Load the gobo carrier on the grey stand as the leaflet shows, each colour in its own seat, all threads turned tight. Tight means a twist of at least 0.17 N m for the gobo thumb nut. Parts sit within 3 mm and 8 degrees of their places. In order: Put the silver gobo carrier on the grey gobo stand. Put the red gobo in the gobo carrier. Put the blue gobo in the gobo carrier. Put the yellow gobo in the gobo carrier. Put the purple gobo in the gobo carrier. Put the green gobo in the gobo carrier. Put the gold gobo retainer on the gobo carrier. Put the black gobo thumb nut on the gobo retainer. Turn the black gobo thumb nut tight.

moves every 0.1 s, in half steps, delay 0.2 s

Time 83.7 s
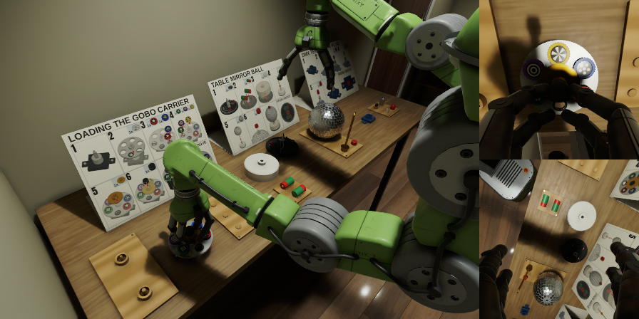C538 R551586456498600499409499541126t518426647i518574647m482574647r482426647e603544401 L472660371500600500579500562021t519518647i518481647m482488644r482511644e536604327

L511498511500404500500t500502500i500498500m500498500r500502500
L510498515500386500500t500502500i500497500m500497500r500503500
L508498517500384500500t500505500i500495500m500493501r500508501
L503498518500384500500t500504500i500497500m500492502r500510502
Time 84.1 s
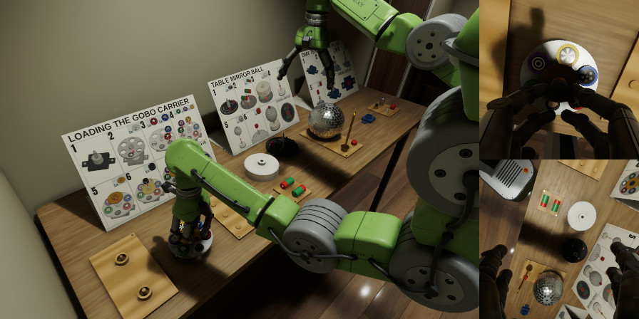C538 R551586456498600499409499541126t518426647i518574647m482574647r482426647e603544401 L473660372500600500548500588024t519520647i518480647m482488644r482511644e536605328

L500496516500382500500t500502500m500492502r500509502
L496496515500382500500m500494502r500506502
L492498514500384500500r500504501
L489498511500384500500
